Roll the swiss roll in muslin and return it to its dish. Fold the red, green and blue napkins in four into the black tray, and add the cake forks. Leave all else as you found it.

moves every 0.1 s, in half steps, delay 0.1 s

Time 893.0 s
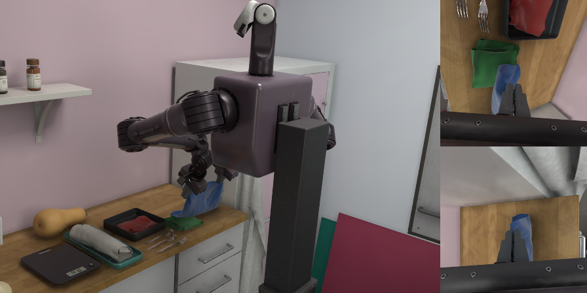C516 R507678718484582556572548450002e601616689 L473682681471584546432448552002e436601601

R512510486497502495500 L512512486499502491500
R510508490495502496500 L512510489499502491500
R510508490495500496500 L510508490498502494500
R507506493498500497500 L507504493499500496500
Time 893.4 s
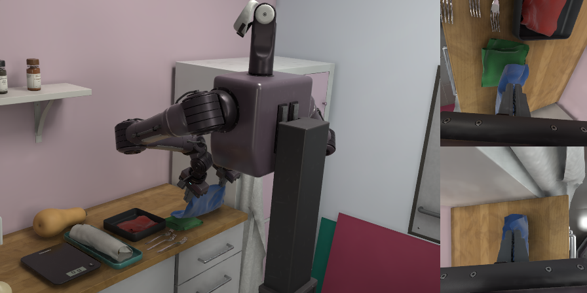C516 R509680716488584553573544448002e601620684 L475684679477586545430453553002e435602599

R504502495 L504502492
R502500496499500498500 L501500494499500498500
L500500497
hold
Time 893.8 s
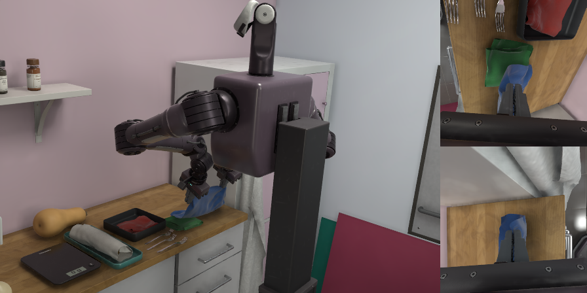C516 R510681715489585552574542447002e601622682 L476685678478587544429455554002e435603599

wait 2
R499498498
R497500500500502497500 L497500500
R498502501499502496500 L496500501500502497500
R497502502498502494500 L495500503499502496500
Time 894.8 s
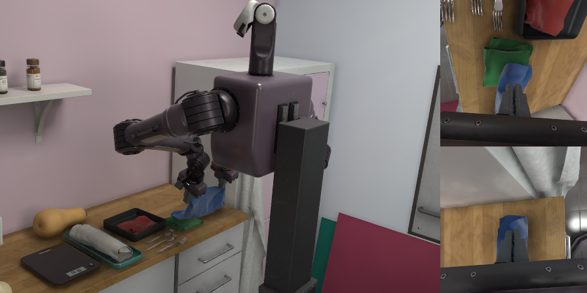C516 R509683717496587549576534444002e591635671 L474686680482588543428459555002e434602598

R493506507496504491500 L491504509497502492500
R493508505494504492500 L491504509497500492500
R493506505493502490500 L493504507498500494500
R493506505493502490500 L493504505498502494500
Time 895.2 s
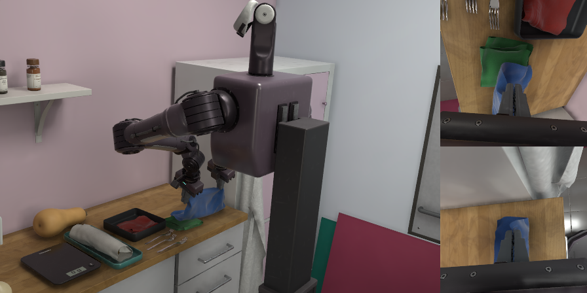C516 R507685719503589545576527442002e583640665 L473687682486590541426463557002e434602598

R493506505494502492500 L492504506498502494500
R493506505495502493500 L490506507498500494500
R495508506495502493500 L492506506498500494500
R493508507494502492500 L492506506498502494500
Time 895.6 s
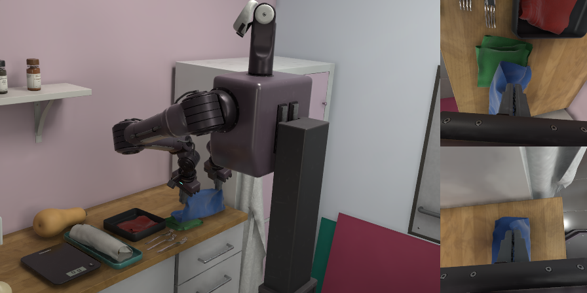C516 R506686720509591540577519439002e574643662 L471688684491591540425467558002e434602598

R493508507494502492500 L492506506500502493500
R492508506495500493500 L490508507500500493500
R492510506494502492500 L490510507498502494500
R492510506494502492500 L493508507498502494500
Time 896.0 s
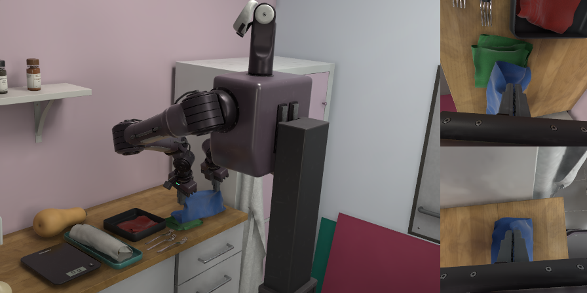C516 R504689722515592536577512438002e567644662 L469691686496592539424472559002e434603598

R492510506495502493500 L493508507500502493500
R492510506494502495500 L492510506500500493500
R492510506493502493500 L491510504498500494500
R492510506494502492500 L492510506498502494500
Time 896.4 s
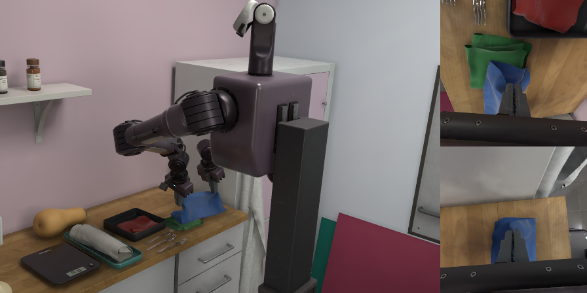C516 R502692724520593531577505436002e561644664 L467693689501593538424476560002e435604598

R492512506495500493500 L492510506497502492500
R493512505495500493500 L492510506497502492500
R493512505495502493500 L493512505497502492500
R491514504495502493500 L492512503497500492500
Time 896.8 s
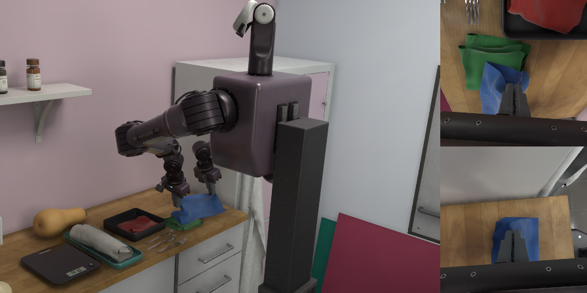C516 R500695726526593527576497436002e556643667 L465696691506593536423482562002e436604599

R491514504495502493500 L492512503496502491500
R492514503495502493500 L492512506496502491500
R492514503494502495500 L492512506497502492500
R493512505494502495500 L494512502497500495500
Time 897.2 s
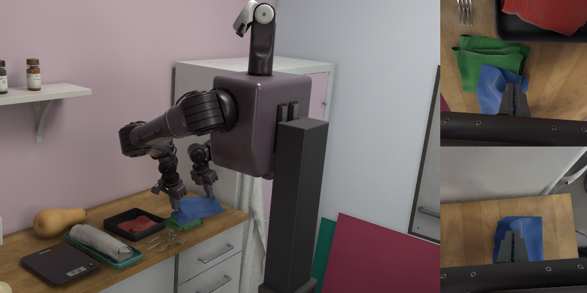C516 R498698728531592523575491434002e552641671 L463699692513594533423489563002e439605602

R494512502497500495500 L494510502498500497500
R496510501498500497500 L494510502
R497510502498500497500 L493510500499500498500
R497510502498500497500 L496510501
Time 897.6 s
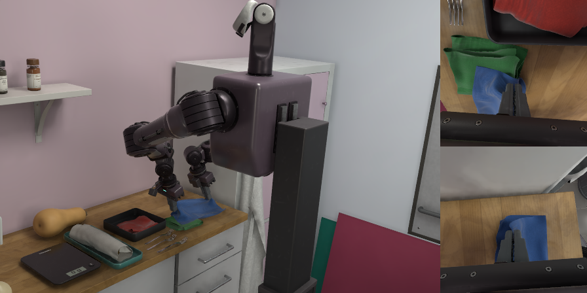C516 R496702729535592519574486434002e548639675 L462702694516594531423492563002e442606604

R494510502498502497500 L496508501
R497508502 L494508502
R498504501499500498500 L496506501
R499502498 L499502498
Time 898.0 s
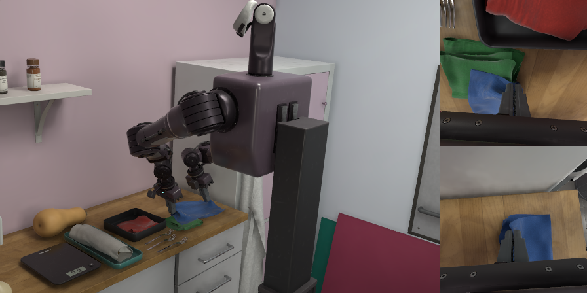C516 R495704730537591517573483434002e546637678 L460705695516594530423493563002e444607606

R500500497 L499500496
hold
hold
hold
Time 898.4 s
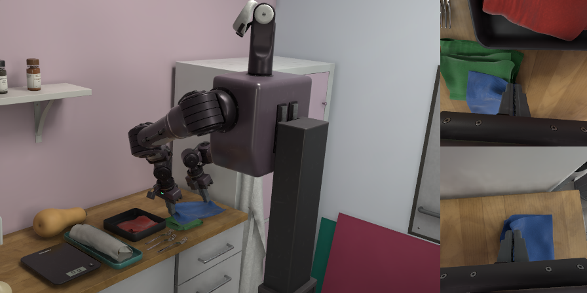C516 R495705730537591516573482434002e545636678 L460705695516594530423493563002e445607606

R500498497500500500510 L499498496500500500510
R500498497500500500508 L500498497500500500506
hold
hold
hold
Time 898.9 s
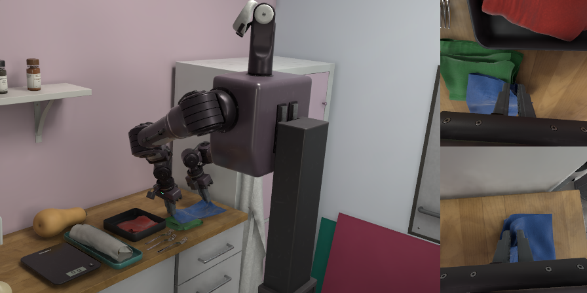C516 R495705731537591516573482434012e545636678 L460705695516594530423493563012e445607607

R499496496502500499497
hold
R500498497500500500500
hold
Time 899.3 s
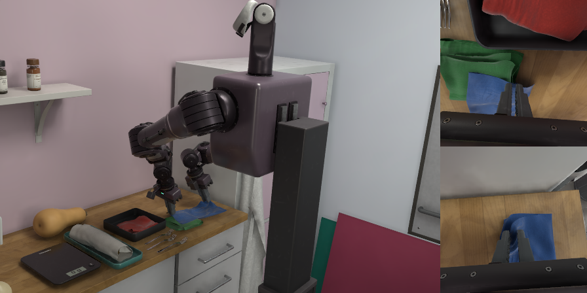C516 R495705730538591517573482434011e545636678 L460705695516594530423493563005e445607607

hold
R499496496500500500510 L499496496502500499507
hold
hold
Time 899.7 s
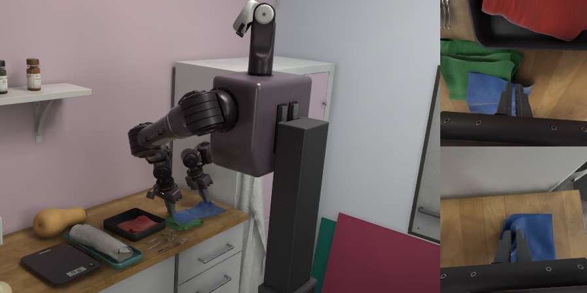C516 R495705731538591516573482434008e545636678 L460705695517594531423493563005e445607606

hold
hold
hold
R502498499500500500509 L502498496500500500507
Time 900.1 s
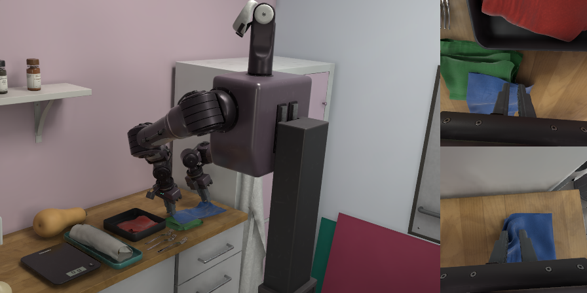C516 R495705730538591516573482434018e545636678 L460705695517594531423493563012e444607606

L500498497
R500496497
hold
R499496496500500500509 L499498496501500502506
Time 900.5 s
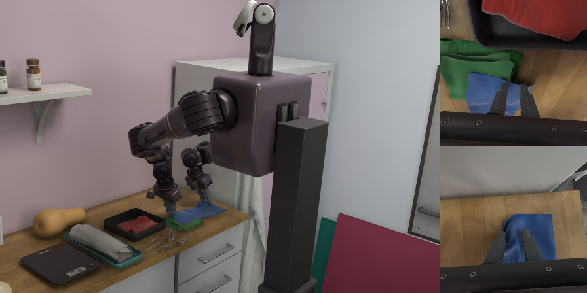C516 R495705731538591516573482434027e545636679 L460705695517594531423493563019e445607606

hold
R497496500 L499498498
R496496501 L496498501
R493498505501500502500 L492498503
